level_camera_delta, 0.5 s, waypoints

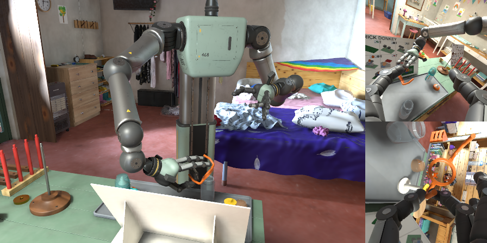R 40 466 792, 80 50 35, 46 -87 18, 2, tips 0 -9 144, 23 79 145, 0 11 146, -23 79 145. L 237 223 984, -83 12 -55, -56 -32 77, 72, tips 0 46 145, 23 -103 128, 0 -44 147, -23 -103 128. Base. Camera 645, 0 31 95, 100 -1 0

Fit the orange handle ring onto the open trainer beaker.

R546457521427462429498t500511494i500499501m500483491r500499501 L459634470549494529501t500499500i500500500m500500500r500500500 B500500500
